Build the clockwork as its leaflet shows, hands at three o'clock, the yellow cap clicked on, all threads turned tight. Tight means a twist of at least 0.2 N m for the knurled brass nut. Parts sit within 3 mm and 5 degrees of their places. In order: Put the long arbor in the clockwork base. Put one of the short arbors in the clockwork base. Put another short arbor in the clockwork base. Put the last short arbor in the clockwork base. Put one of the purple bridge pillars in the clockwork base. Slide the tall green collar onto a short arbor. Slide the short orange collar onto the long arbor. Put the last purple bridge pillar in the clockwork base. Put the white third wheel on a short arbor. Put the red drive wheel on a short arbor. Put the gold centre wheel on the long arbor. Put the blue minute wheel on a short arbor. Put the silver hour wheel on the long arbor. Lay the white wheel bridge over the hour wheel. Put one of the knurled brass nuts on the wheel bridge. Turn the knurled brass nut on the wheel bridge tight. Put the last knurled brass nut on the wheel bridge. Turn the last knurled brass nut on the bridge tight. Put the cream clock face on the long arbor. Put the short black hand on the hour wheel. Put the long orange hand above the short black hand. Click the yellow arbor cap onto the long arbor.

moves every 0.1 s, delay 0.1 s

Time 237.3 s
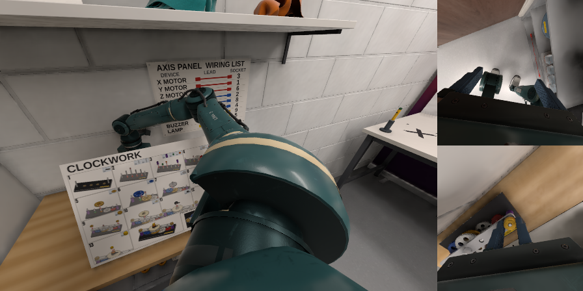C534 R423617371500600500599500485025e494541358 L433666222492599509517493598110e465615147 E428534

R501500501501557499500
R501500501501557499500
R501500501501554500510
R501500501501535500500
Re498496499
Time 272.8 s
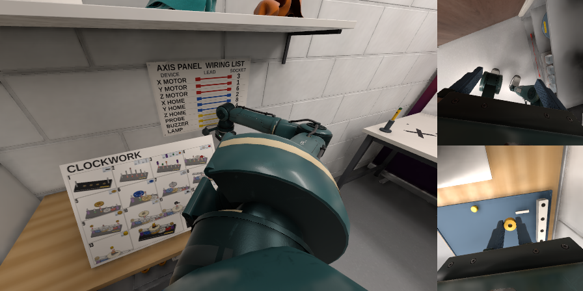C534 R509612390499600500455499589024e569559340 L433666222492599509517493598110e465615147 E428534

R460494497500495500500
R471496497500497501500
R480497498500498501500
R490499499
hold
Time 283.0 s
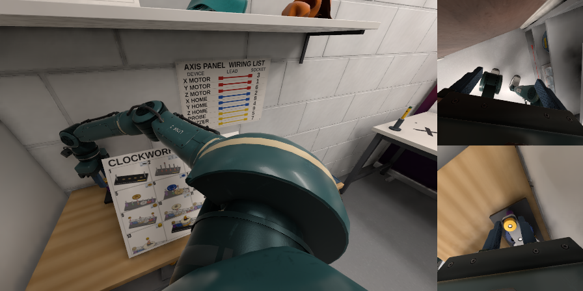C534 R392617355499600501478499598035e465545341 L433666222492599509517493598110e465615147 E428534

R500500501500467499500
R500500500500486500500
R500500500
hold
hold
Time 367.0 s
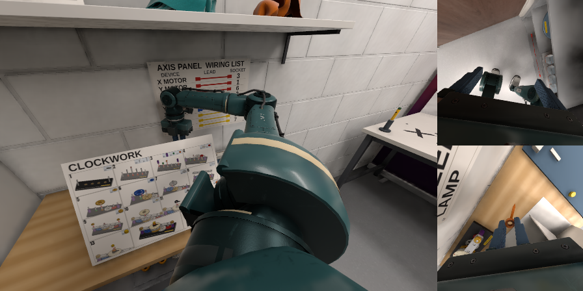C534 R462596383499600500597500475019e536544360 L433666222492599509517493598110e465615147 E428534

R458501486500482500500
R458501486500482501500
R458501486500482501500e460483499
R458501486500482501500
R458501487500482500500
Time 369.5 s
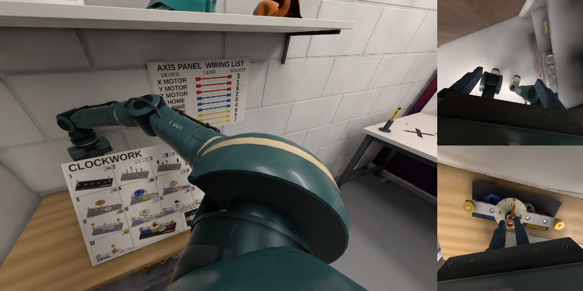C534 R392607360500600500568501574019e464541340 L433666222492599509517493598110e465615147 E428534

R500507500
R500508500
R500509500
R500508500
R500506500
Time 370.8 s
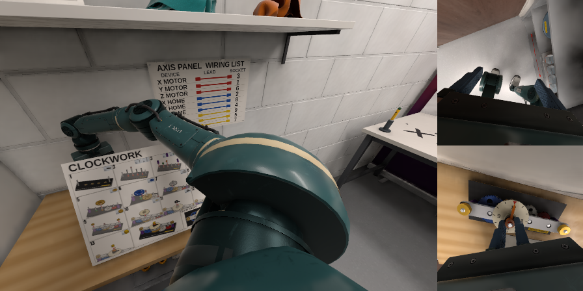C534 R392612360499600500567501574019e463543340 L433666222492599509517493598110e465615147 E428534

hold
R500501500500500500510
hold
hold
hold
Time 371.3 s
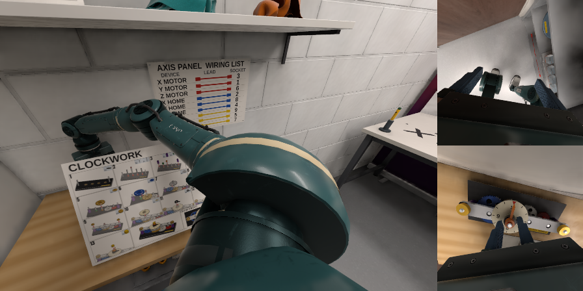C534 R392612360499600500567501574029e464544340 L433666222492599509517493598110e465615147 E428534

R500493500
R500481500
R507473503
R521473508e524478519
R535479514e537479527
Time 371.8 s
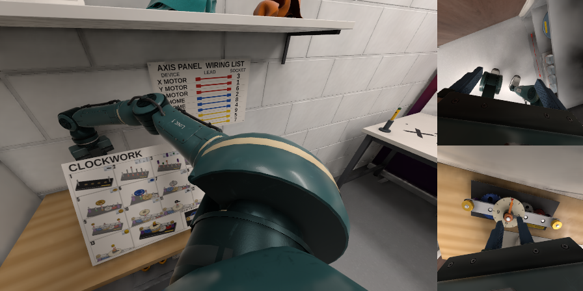C534 R394605361499600500567501574029e466540342 L433666222492599509517493598110e465615147 E428534

R545487518e546484529
R550492521
R553495522
R552495521
R553496521
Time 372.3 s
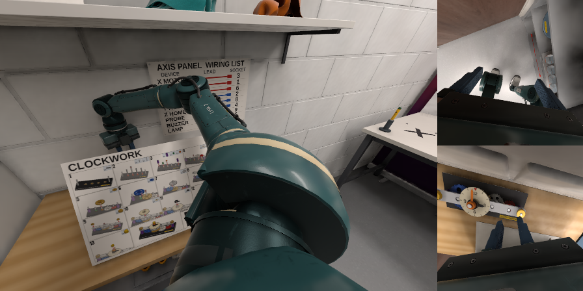C534 R418598371499600500567501574029e489533356 L433666222492599509517493598110e465615147 E428534

R553496521
R553497521
R552497521e547508505
R552497521e545510502
R552497521
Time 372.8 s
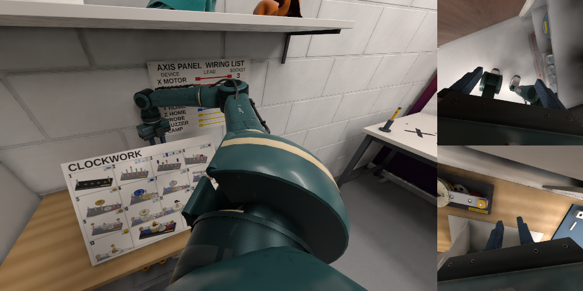C534 R443597381499600500567501574029e516536361 L433666222492599509517493598110e464615147 E428534

R553498521
R550499521500496500503
R548501520500489500500
R546504519500484499500
R545508518500482499500
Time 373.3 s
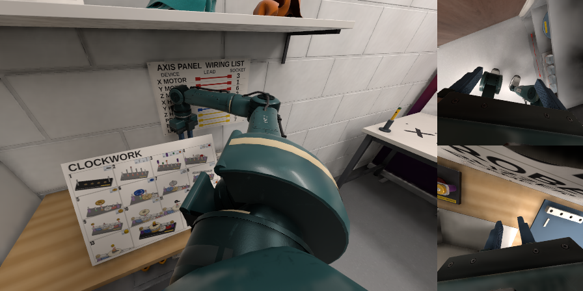C534 R472596392499600500559501580032e538545359 L433666222492599509517493598110e465615147 E428534

R544511515500481499500
R545513511500481500500e527520487
R545514505500481500500e528522484
R545517499500481500500
R542517490500480500500
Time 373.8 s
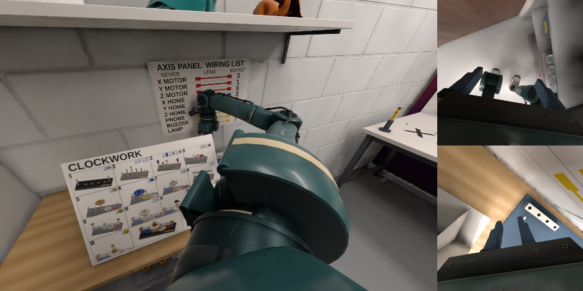C534 R496603398499600500529501596032e553555352 L433666222492599509517493598110e465615147 E428534

R539518480500480500500
R532517471500481500500e532516471
R526518464500481499500e530516469
R519518460500481500500e526513470
R514519458500481500500e523508471
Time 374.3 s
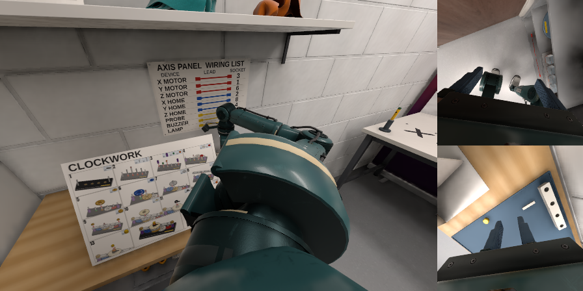C534 R513612385499600500495500600032e570564338 L433666222492599509517493598110e465615147 E428534

R510520459499482500500e520506473
R507521464499484500500e515504478
R504520474499487500500e511502484
R502516484500491500500e505501491
R501511492500494500500
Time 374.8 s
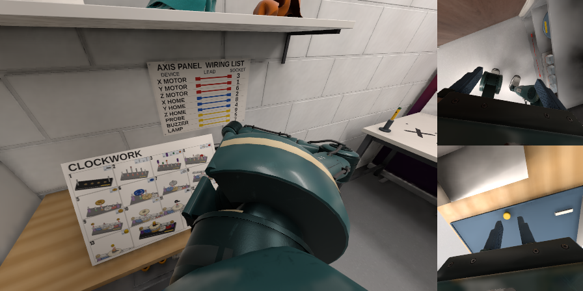C534 R517622368499600500468500595032e579567325 L433666222492599509517493598110e465615147 E428534

hold
hold
hold
hold
R500508501
R500515501e499495504
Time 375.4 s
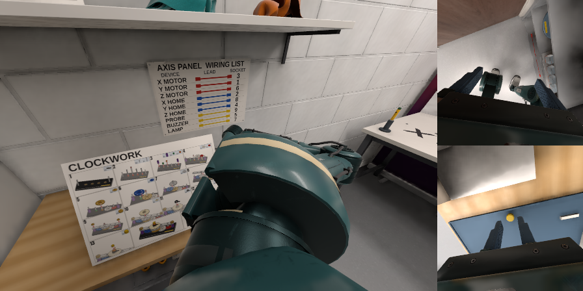C534 R517625366499600500463500593032e580567324 L433666222492599509517493598110e465615147 E428534

R499518501e499489507
R500516500
R500510500
hold
hold
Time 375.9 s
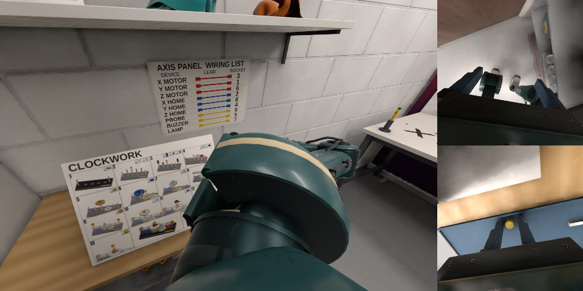C534 R517632366499600500463500593032e580564326 L433666222492599509517493598110e465615147 E428534

R500500500500500500468
hold
hold
hold
hold
hold
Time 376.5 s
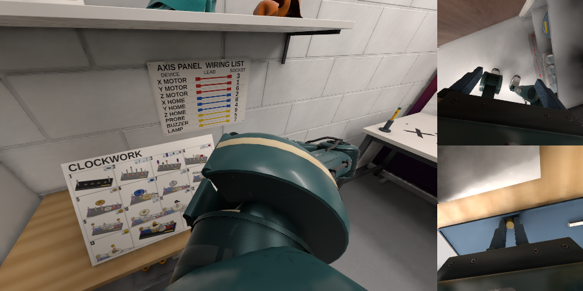C534 R517632366499600500463500593017e580564326 L433666222492599509517493598110e465615147 E428534

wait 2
R500492500
R499483502500501500500
R495472512500507500500e496498507
R490465524500513500500e488499517
R481464533500517500500e479497528
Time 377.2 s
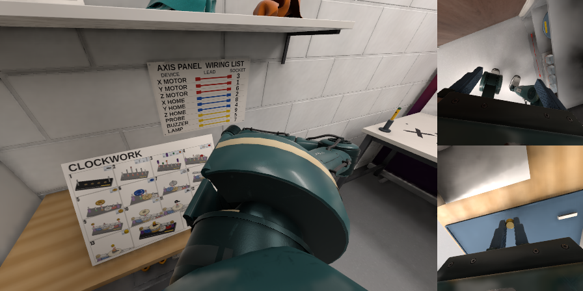C534 R516624370499600500470500595017e579563327 L433666222492599509517493598110e464615147 E428534

R474466536500519500500e473492534
R466469534500519500500e468490536
R461470529500518500500e465487535
R455472522500518500500e461484534
R452474516500519500500e459482531
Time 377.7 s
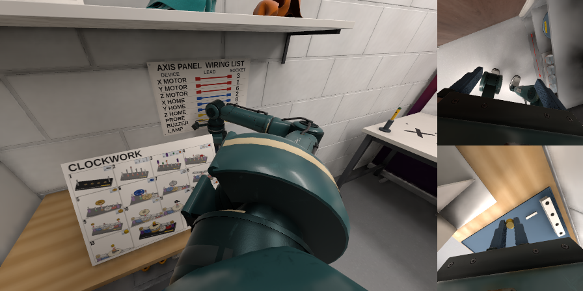C534 R500607386499600499502501600017e565559344 L433666222492599509517493598110e465615147 E428534

R449477509501519500500
R446481504501518500500
R444487498500518500500
R443492495500519500500
R444497491500519501500
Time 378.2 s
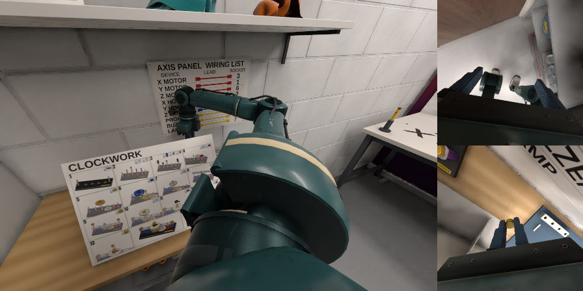C534 R472597389499600499535501594017e543548357 L433666222492599509517493598110e465615147 E428534

R443500488500519501500
R444502486500519501500
R445502484501518500500e449483502
R446502483501518500500e450484498
R445501481500519501500e450486494
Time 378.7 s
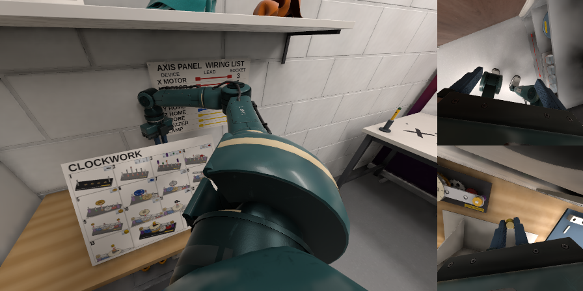C534 R443597382499600500564500577017e518538361 L433666222492599509517493598110e465615147 E428534

R446503480500519501500
R447502479500518501500
R446502477500518500500
R447503477500519501500
R448505476500519501500
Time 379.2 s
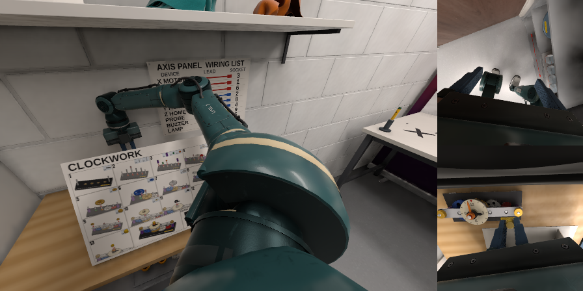C534 R414597370499600499586501551017e490533356 L433666222492599509517493598110e464615147 E428534

R450507477501518501500
R457512479501516500500
R467517484500513500500
R482518492500508501500
R494515498
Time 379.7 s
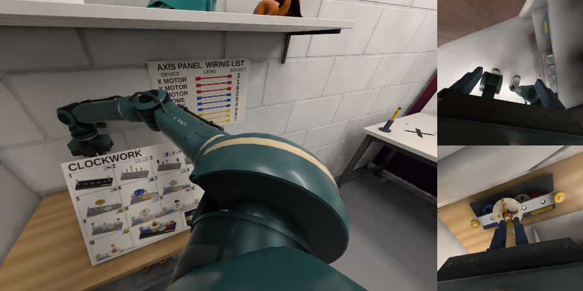C534 R393603360499600499597501525017e467538343 L433666222492599509517493598110e465615147 E428534

R500508501
hold
R500500500
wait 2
R500502500
R500504500500500499500
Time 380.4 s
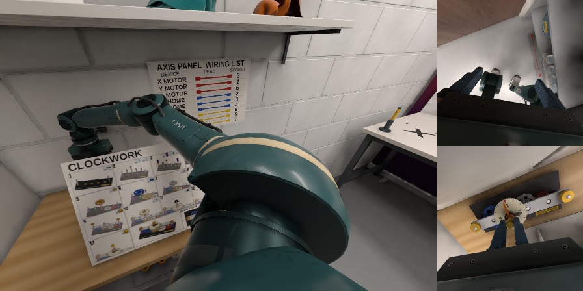C534 R392607360498600500597502524017e465541341 L433666222492599509517493598110e464615147 E428534

R500506499e496501497
R499507499e497501497
R500506500e500501499
R500505500
hold
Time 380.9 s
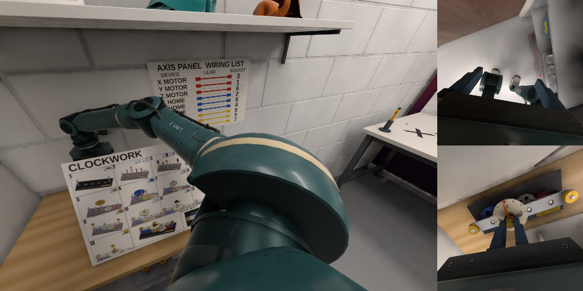C534 R392610360499600500597501524017e464542340 L433666222492599509517493598110e465614147 E428534

R500502500
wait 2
R500503500
R500505500
R501507500
R501508500
R501508501
hold
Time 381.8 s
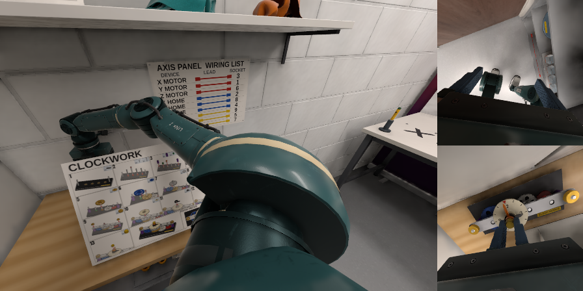C534 R392610360498600500597502524017e464542341 L433666222492599509517493598110e464615147 E428534

R501504500
R501502500
hold
hold
R500502500500500500510
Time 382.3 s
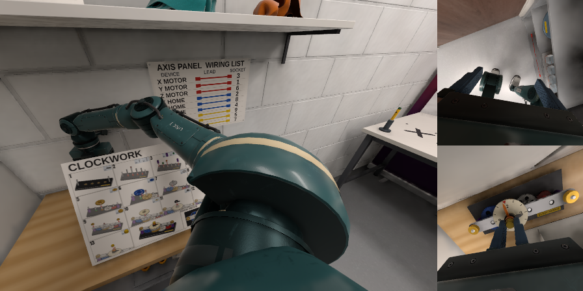C534 R392610360499600500597501524017e464542341 L433666222492599509517493598110e464615147 E428534

hold
hold
hold
R500497500
R500488500
R500476500
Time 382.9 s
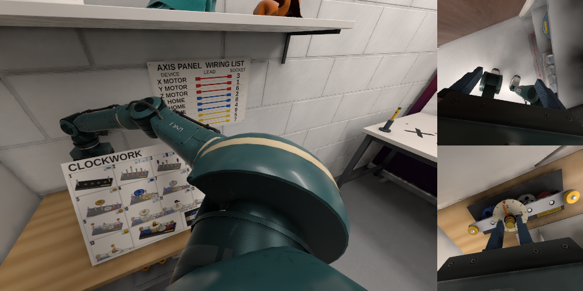C534 R392610360499600500597501524027e464542341 L433666222492599509517493598110e465615147 E428534

R500467500
R500465500
R500471500
R500480500
R500490500
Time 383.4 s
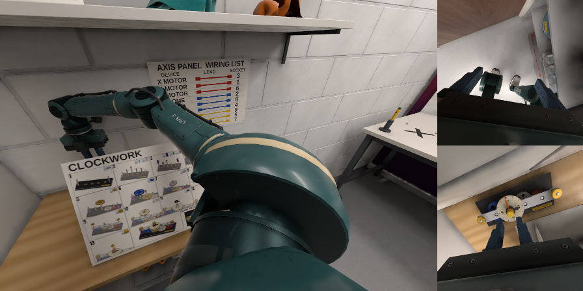C534 R392595360498600500597502524027e466535341 L433666222492599509517493598110e465615147 E428534

Re499494498
hold
hold
hold
hold
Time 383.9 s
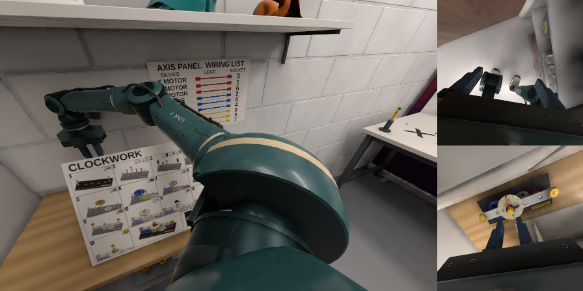C534 R392593360498600500597502524027e465533341 L433666222492599509517493598110e465615147 E428534

hold
hold
hold
hold
hold
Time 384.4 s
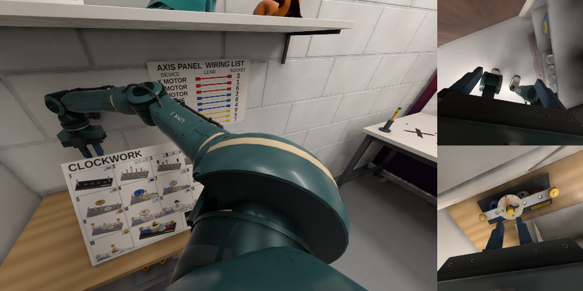C534 R392593360499600500597501524027e465533341 L433666222492599509517493598110e465615147 E428534

hold
hold
hold
hold
hold
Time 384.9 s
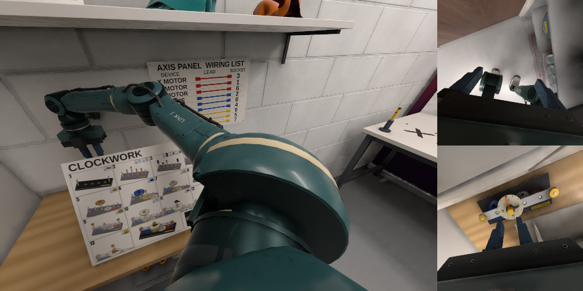C534 R392593360499600500597501524027e465533341 L433666222492599509517493598110e465615147 E428534

done
